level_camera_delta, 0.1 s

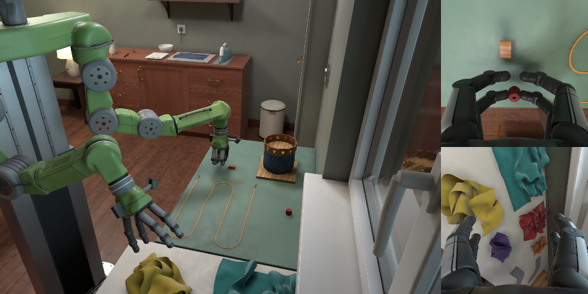R -161 610 607, 48 82 -31, 69 -57 -44, 126, tips 18 -74 147, 18 74 147, -18 74 147, -18 -74 147. L 0 802 1285, 0 100 -1, -25 -1 -97, 13, tips 18 14 131, 18 -14 131, -18 -16 131, -18 16 131. Base. Camera 1638, 0 49 87, 100 0 0

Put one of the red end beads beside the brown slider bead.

R500499500500500500500t500500500i500500500m500500500r500500500 L492503547501500500501t500500501i500500500m500508496r500491494 B500500500
